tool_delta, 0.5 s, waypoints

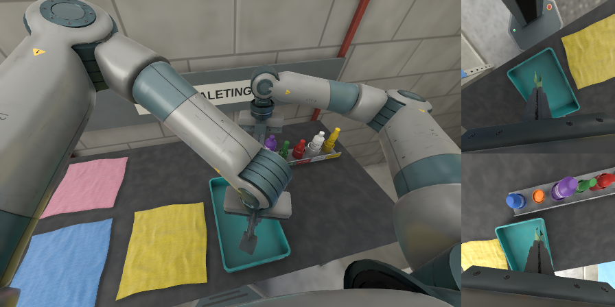R 94 478 414, 2 99 -14, 99 -4 -13, 2. L 61 481 186, 5 99 13, -99 3 14, 2. Base. Head -12 48. Camera 685, 0 75 67, 100 0 0

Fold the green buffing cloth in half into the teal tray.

R498510505491502470498 L496430508502497469498 B500500500
